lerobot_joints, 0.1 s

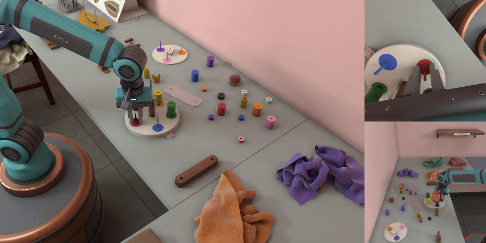R joints 45 -9 122 0 66 -105, 400 -333 33, 0 0 -100, -87 50 0, 19. Base. Camera 28 -1089 817, 44 58 -69, 82 -58 3
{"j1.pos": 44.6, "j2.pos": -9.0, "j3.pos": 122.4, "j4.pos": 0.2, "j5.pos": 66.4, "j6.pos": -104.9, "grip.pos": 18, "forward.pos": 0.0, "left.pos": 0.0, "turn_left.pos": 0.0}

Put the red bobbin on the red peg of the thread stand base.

{"j1.pos": 44.3, "j2.pos": -9.1, "j3.pos": 122.5, "j4.pos": -0.2, "j5.pos": 66.2, "j6.pos": -104.5, "grip.pos": 39, "forward.pos": 0.0, "left.pos": -0.1, "turn_left.pos": 0.0}
